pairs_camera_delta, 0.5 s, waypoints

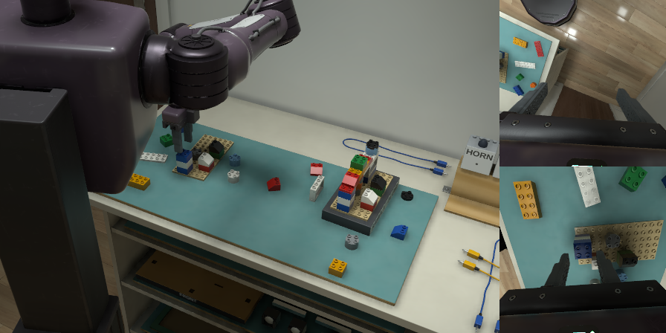R -173 -62 1538, -1 80 60, 40 -55 73, 42. L -612 -351 1341, -1 80 60, -99 -8 10, 110. Base. Camera 991, 1 -80 -60

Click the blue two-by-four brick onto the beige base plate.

R: position x=+0 y=+0 z=+3 rotation rx=-0.1 ry=+0.0 rz=+0.0 | L: position x=+1 y=-1 z=+3 rotation rx=-0.1 ry=+0.0 rz=+0.0 | base forward=+66 left=+3 turn_left=+6.8
